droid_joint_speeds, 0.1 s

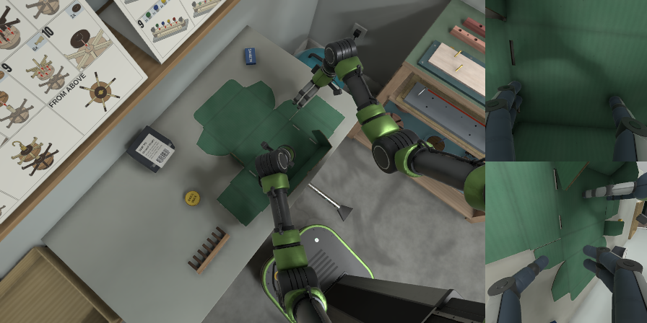R joints 20 26 69 5 -91 -112, 600 -308 79, 4 69 -73, -8 73 68, 51, tips 0 -35 146, 12 33 147, -12 33 147. L joints -32 13 79 33 -68 122, 483 -93 15, 1 1 -100, 10 -99 -1, 126, tips 0 76 145, 12 -75 146, -12 -75 146. Torso joints 740. Base. Camera 328 210 1159, 22 -18 -96, -66 -75 -1

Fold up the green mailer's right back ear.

[0.00, 0.02, -0.04, 0.00, 0.02, -0.01, 0.59, 0.000, 0.000, 0.000, 0.000, 0.000, 0.000, 0.000, 0.000, 0.000, 0.00, 0.00, 0.00, 0.00, 0.00, 0.00, 0.06, 0.000, 0.000, 0.000, 0.000, 0.000, 0.000, 0.000, 0.000, 0.000, 0.000, 0.000, 0.000, 0.00]
